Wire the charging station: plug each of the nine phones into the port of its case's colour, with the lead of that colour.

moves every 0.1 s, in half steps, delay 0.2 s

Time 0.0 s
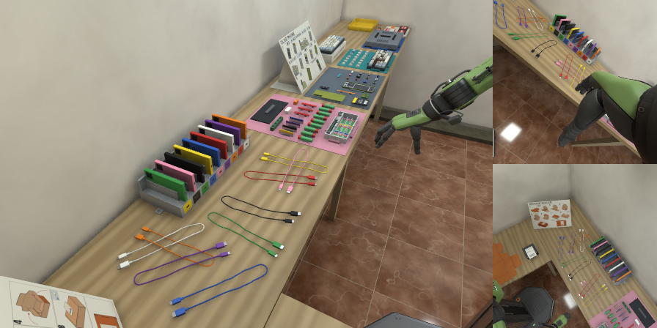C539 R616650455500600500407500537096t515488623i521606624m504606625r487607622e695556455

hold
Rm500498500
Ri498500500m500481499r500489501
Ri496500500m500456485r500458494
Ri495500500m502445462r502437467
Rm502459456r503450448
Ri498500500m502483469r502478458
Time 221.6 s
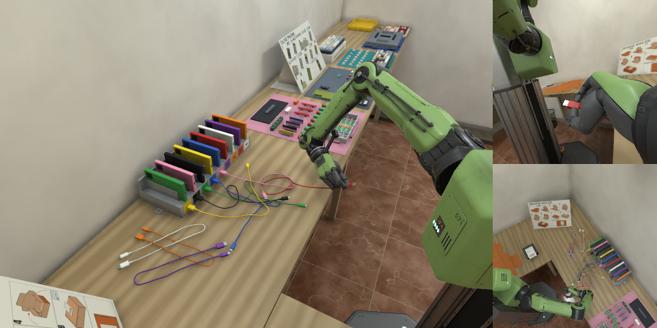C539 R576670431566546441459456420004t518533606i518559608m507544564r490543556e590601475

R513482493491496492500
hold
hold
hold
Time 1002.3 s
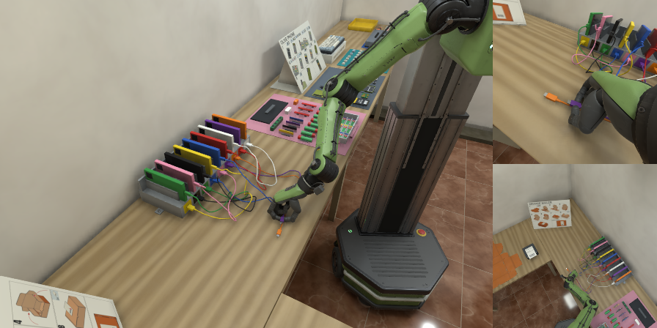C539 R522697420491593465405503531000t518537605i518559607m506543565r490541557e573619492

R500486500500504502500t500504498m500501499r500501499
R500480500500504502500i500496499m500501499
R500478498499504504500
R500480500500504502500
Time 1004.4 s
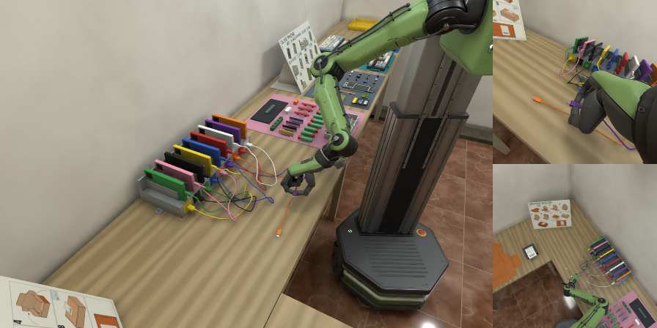C539 R537676435483595474405491529000t518537605i518559607m506545563r490543556e563603507

R555482550507506497500t501512494
R539486537507504497500
R521494519504502499500t502511494
R509500506t502507496i501493496
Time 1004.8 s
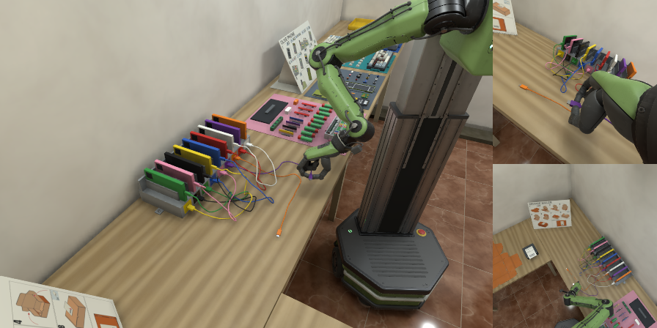C539 R548672446483596480406490531000t517538605i519559607m506545563r490543556e563599513

Rt501504498i500496498
hold
R500500500
hold
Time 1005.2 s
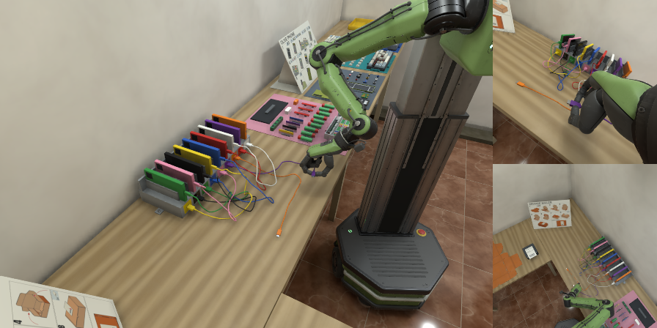C539 R549672447484597480406491532000t518537606i518559607m506545563r490543556e563599514

hold
B500500496
B500500485
B500500468
R500500502 B500500452
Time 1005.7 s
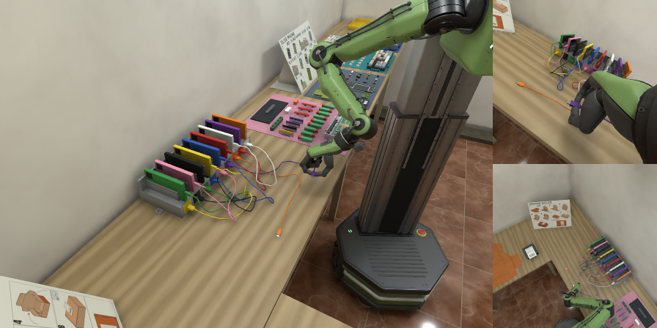C539 R549672447483597480406490532000t518537606i518559607m506545563r490543556e563599515

R499500504 B500500439
B500500431
R502500502 B500500426
B500500427
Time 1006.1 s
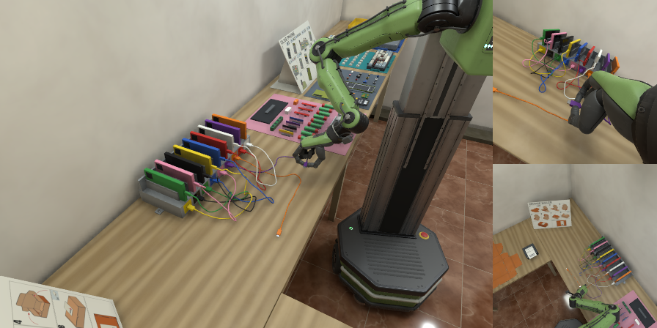C539 R543672466481597483411490545000t518537606i518559607m506545563r490543556e568599532

B500500432
B500500442
B500500455
B500500471
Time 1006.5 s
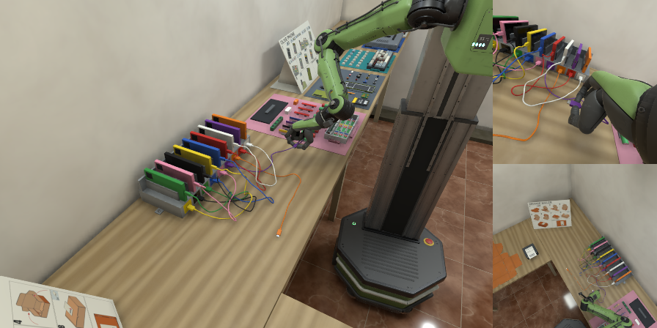C539 R539672493478597487422491562000t518537606i518559607m506545563r490543556e577599552

R499498496 B500500487
hold
hold
hold
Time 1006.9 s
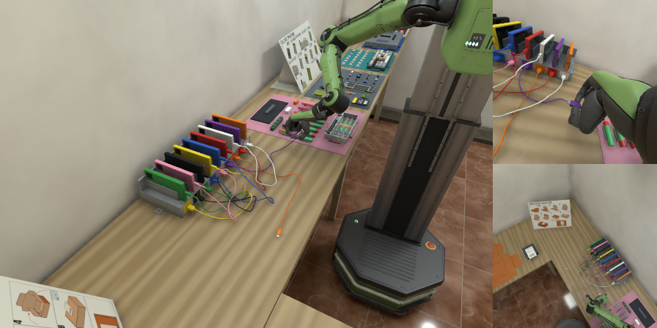C539 R539672502477597488427491568000t518537606i518559607m506545563r490543556e580599557

R500500500
hold
hold
hold
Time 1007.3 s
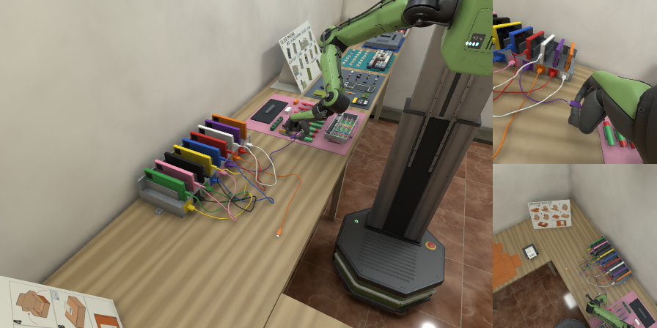C539 R539672502477597489427490568000t518537606i518559607m506545563r490543556e580599557

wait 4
R501494494508492498500
R501486485515480495500
R502480479523470493500
R501476475528464490500
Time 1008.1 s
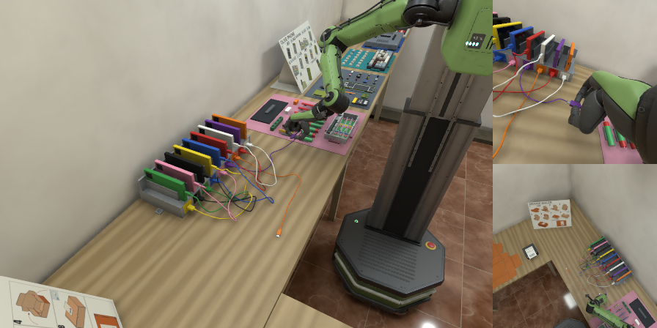C539 R539671501479597492423489562000t518537606i518559607m506545563r490543556e579599556

R504472472532458489500
R507470474534456488500
R513474475534456486500
R519478475533456484500
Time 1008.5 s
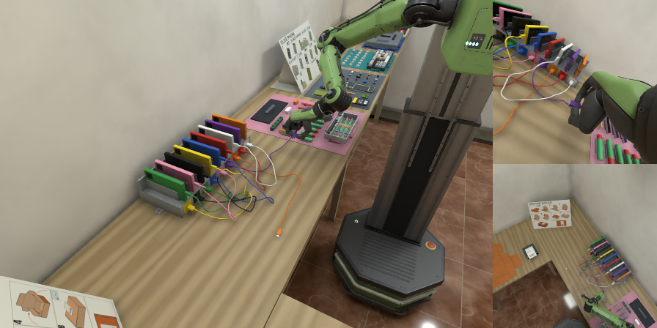C539 R540666497486599506409484539000t518537606i518559607m506545563r490543556e577599554

R523480476533456482500
R526480480533454482500
R529484483533454482500
R532486487531454483500
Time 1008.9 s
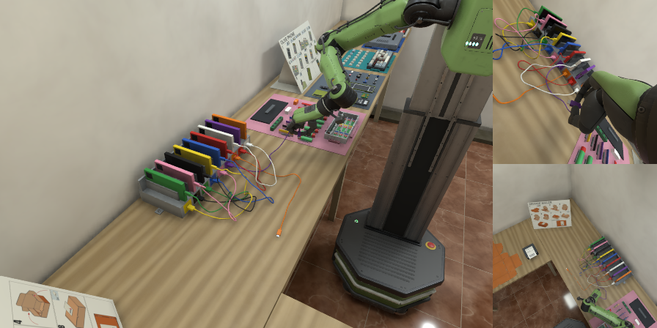C539 R545661493492595529400491501000t518537606i518559607m506545563r490543556e577603552

R531490493531454483500
R532492497531454483500
R531494501531454483500
R530494506531454485500
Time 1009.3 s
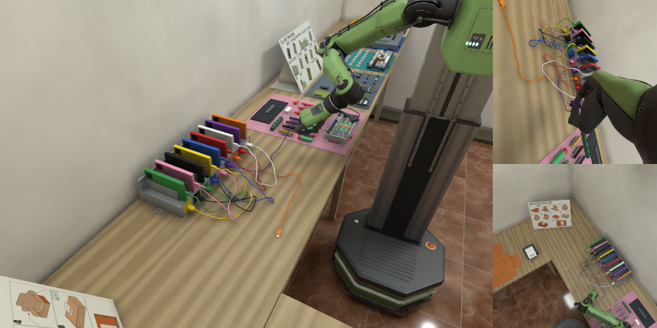C539 R551658492490588547405506468000t518537606i518559607m506545563r490543556e579606551

R527496510531452485500
R524498515532454487500
R520498518532454487500
R517498521534454488500
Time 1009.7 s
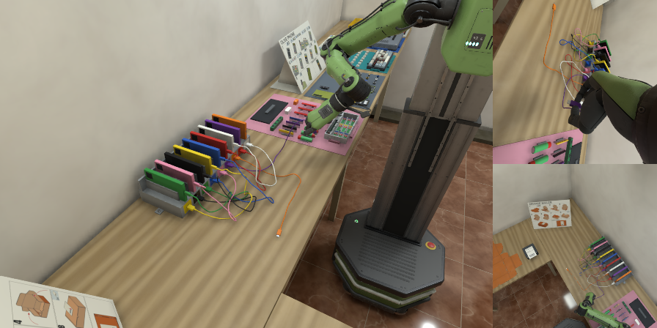C539 R556657494480577561422526443000t518537606i518559607m506545563r490543556e582606552

R513500524534454488500
R508502525533454491500
R504502526533452491500
R498502527533452491500
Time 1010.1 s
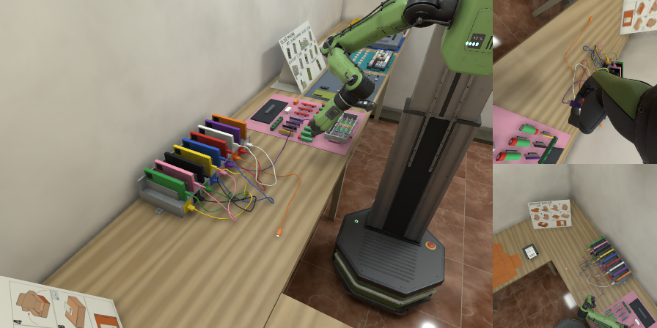C539 R558656498467565568443544431000t518537606i518559607m506545563r490543556e582604556

R493502524533454493500
R489504523533454493500
R486504521531452493500
R482504522532452495500
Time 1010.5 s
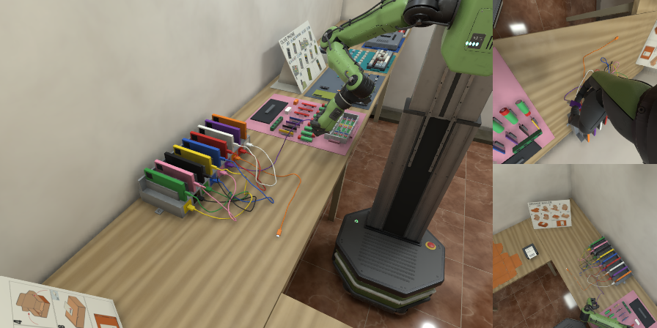C539 R556656504446551567471563429000t518537606i518559607m506545563r490543556e580598559

R480506519532452495500
R476510513532452495500
R475512508530452495500
R472512504530450495500
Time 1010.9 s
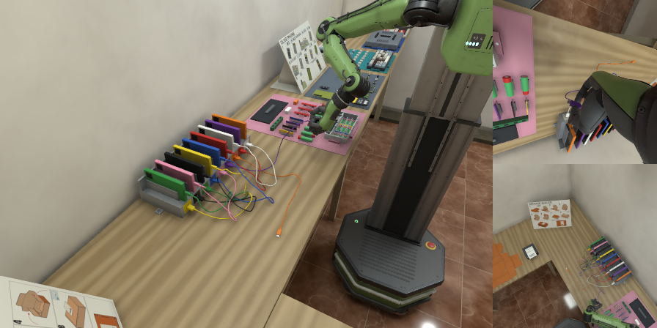C539 R552656507426539555497580439000t518537606i518559607m506545563r490543556e575589560

R468514503528450496500
R463516500528450496500
R459520493526448496500
R457522489526448496500
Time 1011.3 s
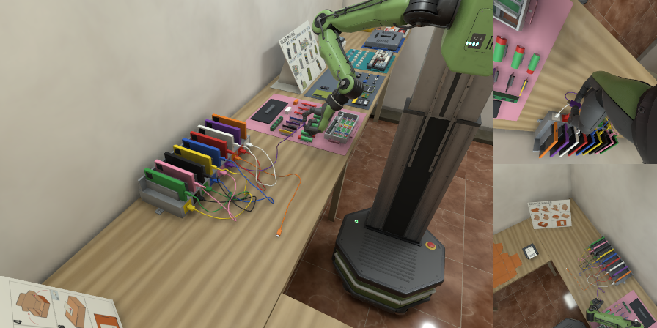C539 R545659507411532533518590460000t518537606i518559607m506545563r490543556e570582559

R452524486524448497500t500506498i501494497
R449526485522446499500t500507497i501493496
R444526480520446500500t501508496i502491496
R438526477518446500500t502509495i502491495
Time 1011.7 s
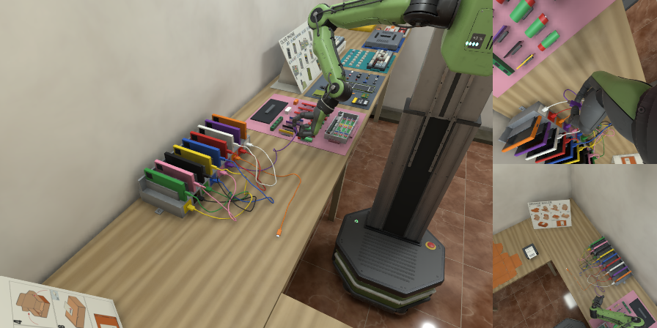C539 R535664504405530504529595486000t517537606i518559607m506545563r490543556e566578556

R429528477515444503500t502511494i502490494
R422528478511444504500i502489494
R408528483505444505500
R398524492502446508500
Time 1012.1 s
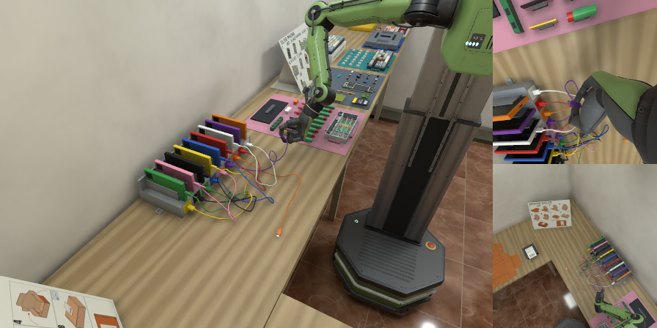C539 R521669498409531471529595510000t517537605i519559607m506545563r490543556e564577554

R400518512496454509500
R412510528492466508500
R436506533488482503500
R459502527488492501500
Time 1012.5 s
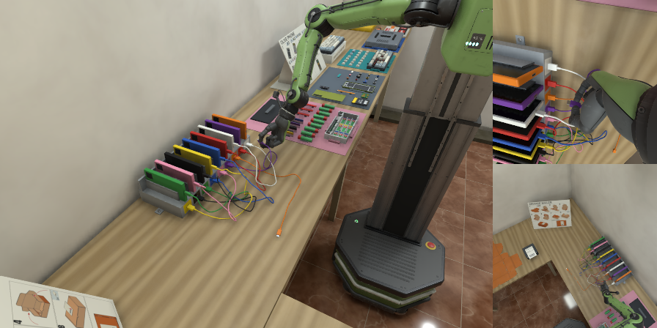C539 R499674498425525439518597518000t517537605i520558607m506545563r490543556e564581553

R481500515492498500500
Rt502509496i500491496
Rt502505498i499495498
R502500500500500500500t502504498i500496498
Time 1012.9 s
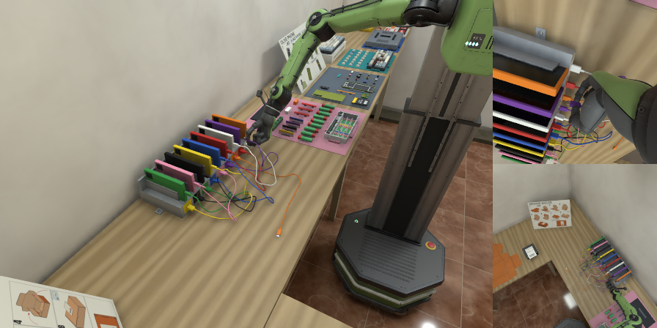C539 R494674502427521435517598513000t517537605i520558607m506545563r490543556e565583553

Ri500496498
hold
hold
hold
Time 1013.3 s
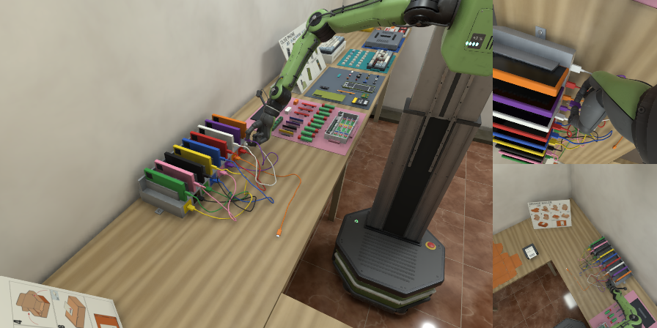C539 R494674502427521435517598513000t518537606i518559607m506545563r490543556e565583553

R495498503498498500500
R489498506496498499500
R488498509494498499500
R489500506494500501500
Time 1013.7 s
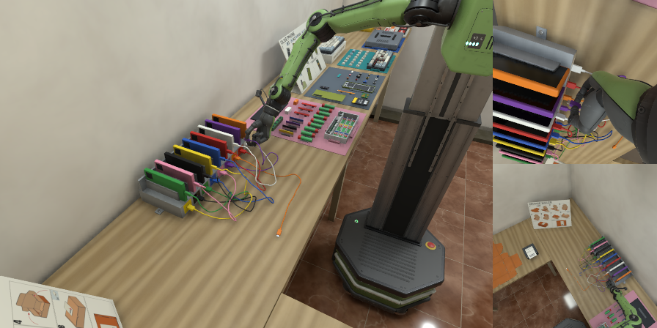C539 R493673502428520434517598512000t518537606i518559607m506545563r490543556e566584553

R491500504496500501500
R495500503
R498498500498500500500
hold
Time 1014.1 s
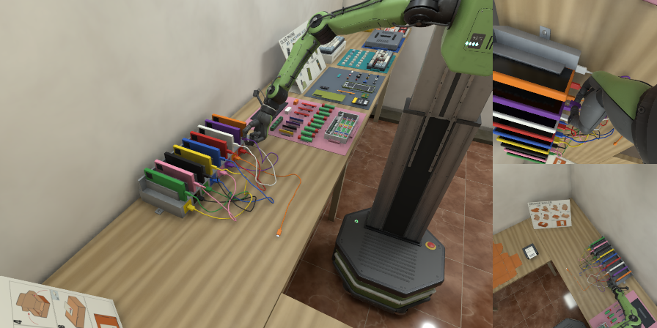C539 R491673504428518433517598509000t518537606i518559607m506545563r490543556e566585553

R500500500
hold
hold
hold
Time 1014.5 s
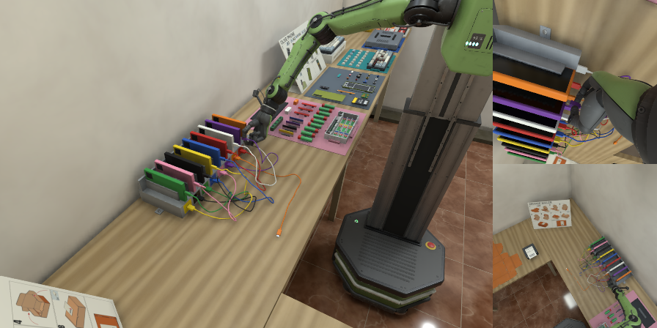C539 R491673504428518433516598508000t518537606i518559607m506545563r490543556e566586553

R498498500
hold
R496500501
R497500503498500502500
R497500503
R498500502498500500500
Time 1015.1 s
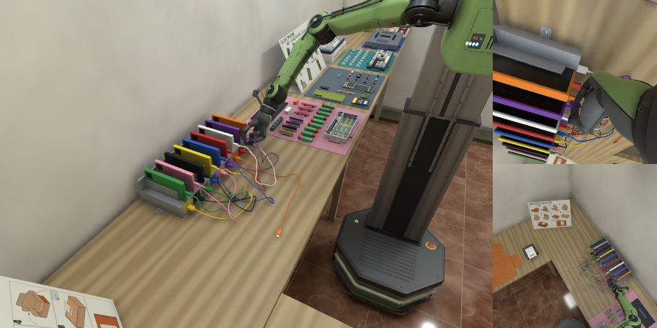C539 R490673504428517433516598508000t518537606i518559607m506545563r490543556e566586553

Rt500505497i501495497
R498500500t500505498i501495498
Rt500506497i501494497
Rt500505498i501495498
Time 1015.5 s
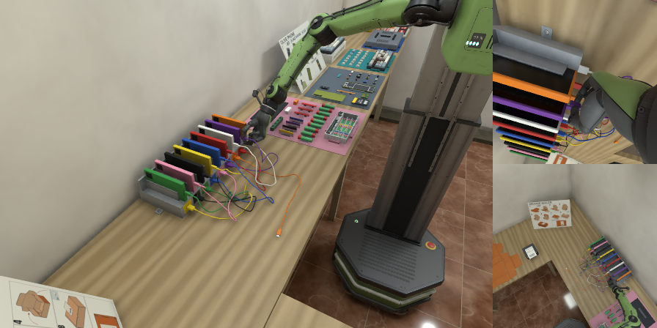C539 R490673504427516433516599507000t518537606i518559607m506545563r490543556e567587553

Rt501506497i501494497
Rt501507497i501493497
Rt501508496i501492496
Rt501510495i502491495
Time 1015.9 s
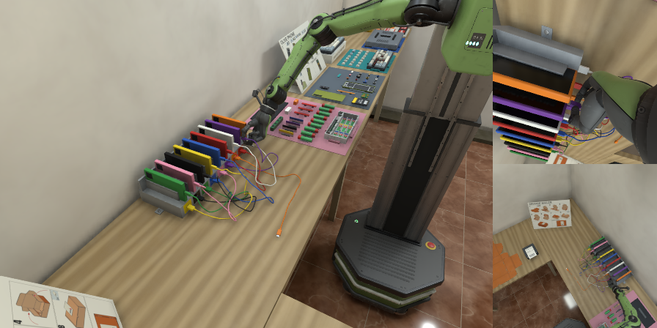C539 R490673504427516433516599507000t517537606i518559607m506545563r490543556e567587553

Rt501511494i502489494
R500500498
R502502498
Rt502509496i502491495
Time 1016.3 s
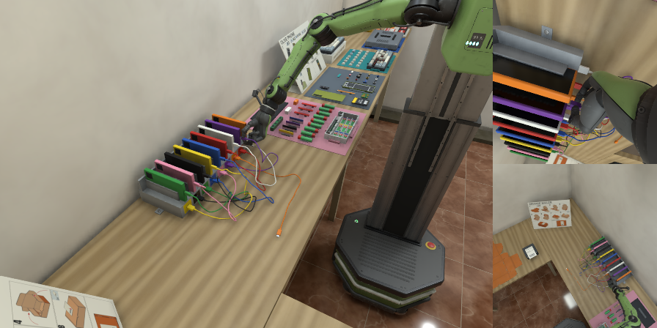C539 R490673504427516433516599507000t517537605i518559607m506545563r490543556e567587553

R502502498t501505498i501494497
R502500498498500500500t501504498i501496498
R500500498
R498500500
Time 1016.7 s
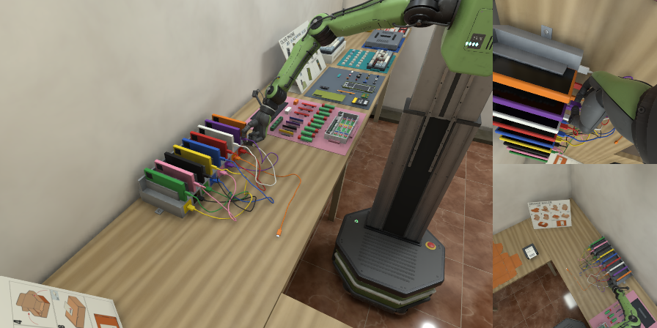C539 R490674504427516433516599507000t517537606i518559607m506545563r490543556e567587553

R497500503498500502500
hold
Rt501506498i500495498
R498500500500500500500t502507497i501494497
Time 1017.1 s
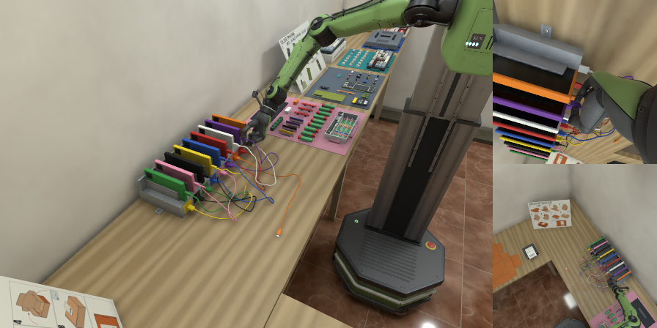C539 R490674504427515433515599506000t517537606i519559607m506545563r490543556e567588553

Rt502508496i502493496
Rt502509495i502492496
Rt502510495i501491496
Rt502511495i501490495
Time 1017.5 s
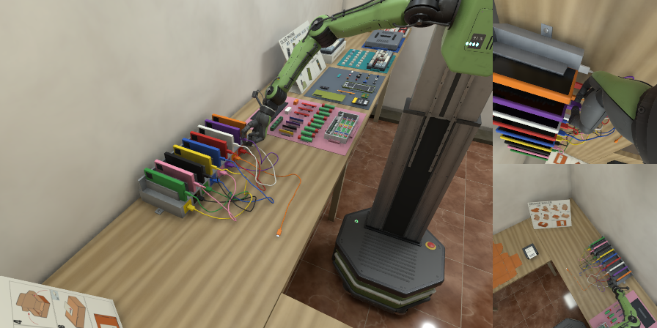C539 R490674504427515433515599506000t517537606i519559607m506545563r490543556e567588553

R498498502
hold
hold
R502500500502500500500
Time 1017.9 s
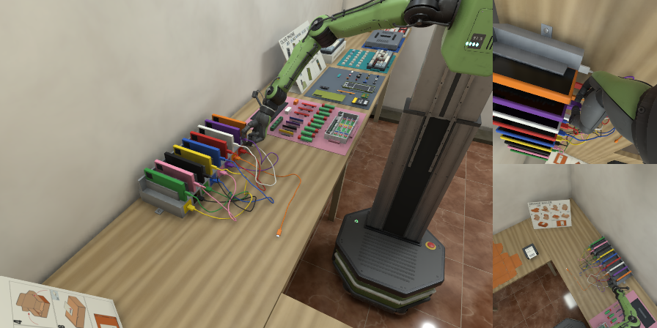C539 R490674504428515433515599506000t517537605i518559607m506545563r490543556e567588553

R504500499
R506498499504500499500t503509496i502491496
R508498498503500497500t502505498i501495498
R507498496t502504498i501496498
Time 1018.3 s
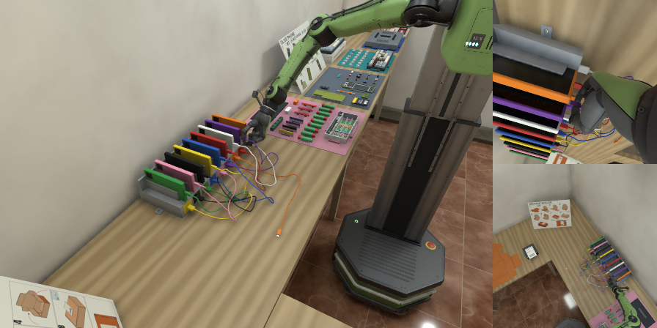C539 R490674504427516433515599507000t517537606i519559607m506545563r490543556e567587553

R505498497502500500500i500496498
R504498499502500500500
hold
hold
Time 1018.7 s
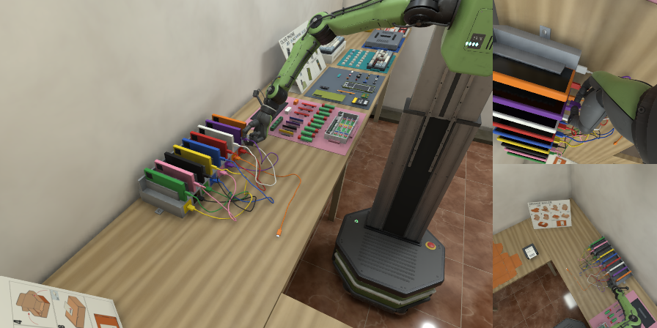C539 R491673503428518433517598509000t518536606i518559607m506545563r490543556e566585553

hold
hold
hold
hold
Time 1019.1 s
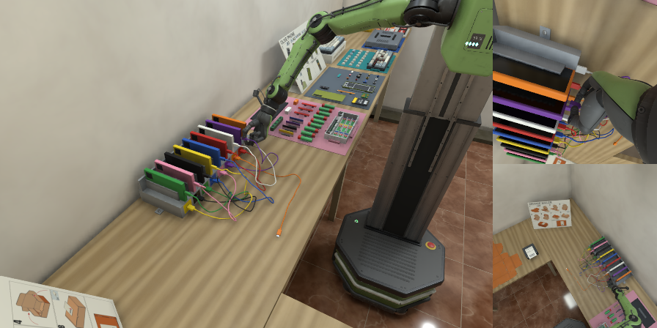C539 R491673503428518433517598509000t518536606i518559607m506545563r490543556e566585553

R502500498
hold
hold
hold
hold
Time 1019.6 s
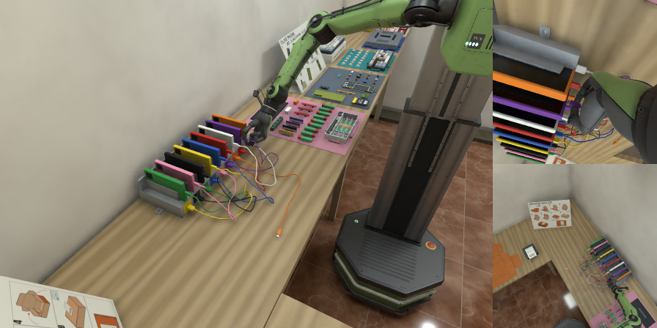C539 R491673503428518433517598509000t518536606i518559607m506545563r490543556e566585553

R498500502498500500500
R497500503
R495498503
R495498503498500500500
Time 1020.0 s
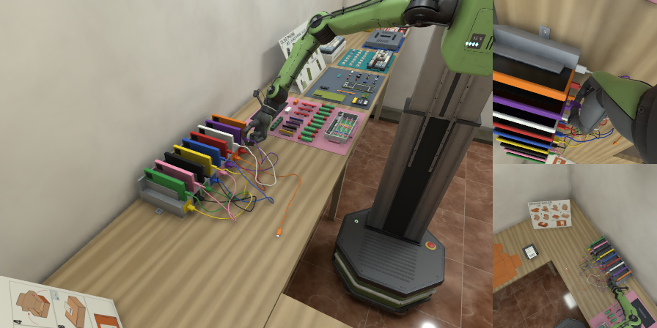C539 R491674503428518433517598508000t518537606i518559607m506545563r490543556e566586553

R495500503496500501500
R497500503496500499500
R497498503496500499500
R498498500496500499500
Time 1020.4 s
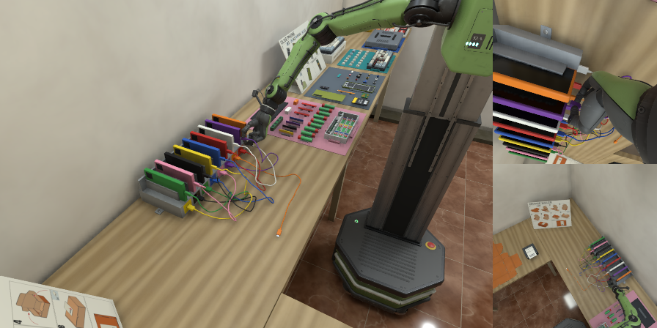C539 R490673504428516433516598506000t518537606i518559607m506545563r490543556e567587553

R498500500t500506497i501494497
Rt500508496i501493496
Rt500509496i501492496
Rt501510495i502491495
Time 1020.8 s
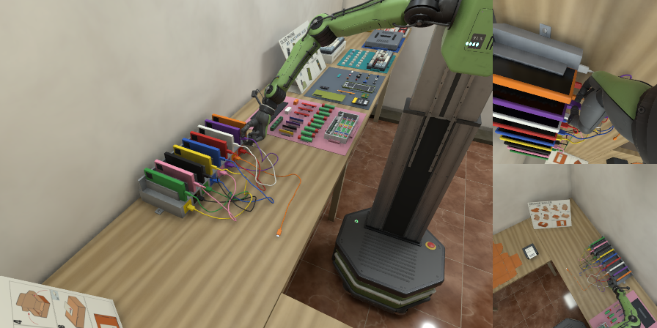C539 R490673504428515432517598504000t518537606i518559607m506545563r490543556e567587553

Rt501511495i502490495
Rt502511494i502489494
hold
Rt502513493i502487493
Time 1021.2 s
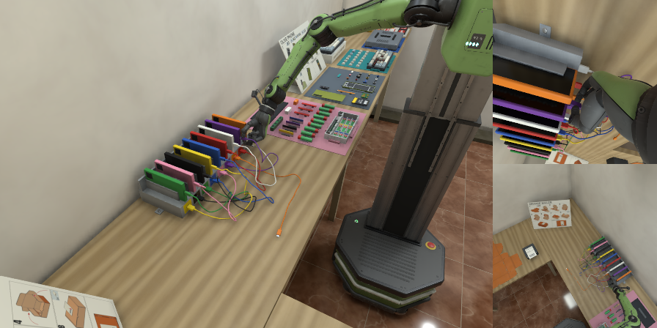C539 R490673504428515432517598504000t517538606i518559607m506545563r490543556e567587553

Rt502515492i503486492
Rt502515491
Ri503485491
R498500502498500500500t503515491
